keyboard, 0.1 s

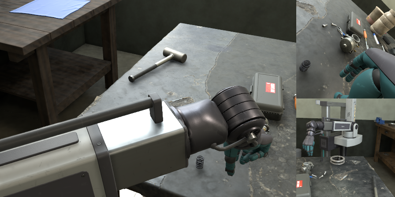R 189 509 532, 0 100 0, 56 0 83, 30, tips 15 25 122, 24 70 123, 6 70 123, -9 31 78, -19 32 71. Camera 573, 1 55 84, 100 -1 0

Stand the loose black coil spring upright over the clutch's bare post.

> a9 w8
